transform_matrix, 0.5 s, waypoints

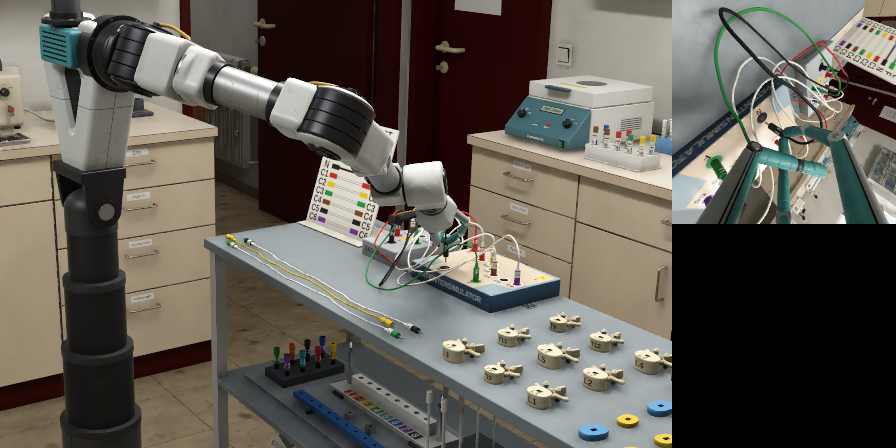R 658 -314 102, 64 45 -62, 58 25 78, 32, tips 0 53 154, 6 1 198, -7 3 197. Base. Camera -837 -1829 763, 60 75 -28, 79 -62 2
matrix: -0.507 0.577 0.641 0.658 0.856 0.247 0.454 -0.314 0.104 0.779 -0.619 0.102; gripper: 0.032; thumb: 0.000 0.053 0.154; index: 0.006 0.001 0.198; middle: -0.007 0.003 0.197
base: 0.000 0.000 0.000

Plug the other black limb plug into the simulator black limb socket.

matrix: -0.506 0.577 0.641 0.657 0.856 0.247 0.453 -0.313 0.103 0.778 -0.619 0.102; gripper: 0.017; index: -0.004 0.001 0.194; middle: 0.003 0.002 0.194
